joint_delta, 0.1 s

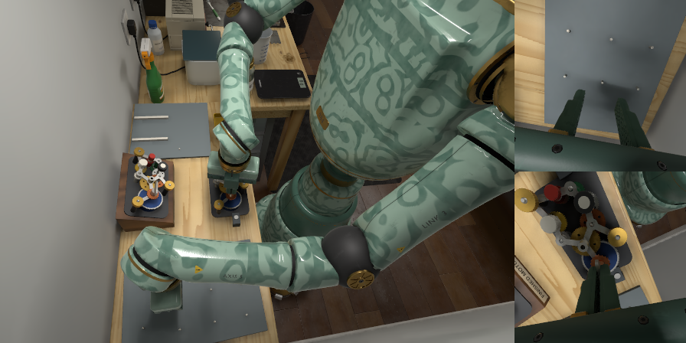R joints 57 2 -91 80 85 -98 39, 358 52 96, 0 0 -100, -95 31 0, 3. L joints 37 16 -23 66 64 -115 48, 516 260 98, 0 0 -100, 8 100 0, 40. Torso joints 464. Base. Camera 449 394 731, -22 -50 -84, -97 23 12

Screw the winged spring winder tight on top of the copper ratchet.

R498504500506492506505513 B500500500
